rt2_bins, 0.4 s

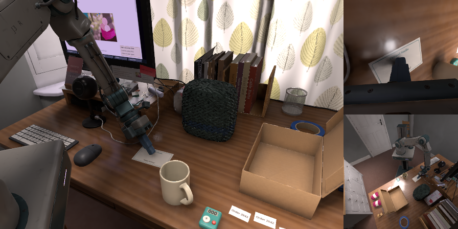R 391 341 15, 37 -45 -81, 52 -63 58, 0. Camera 308 -265 524, 22 83 -52, 96 -29 -4

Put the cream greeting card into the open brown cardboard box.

0 121 124 126 127 127 130 255
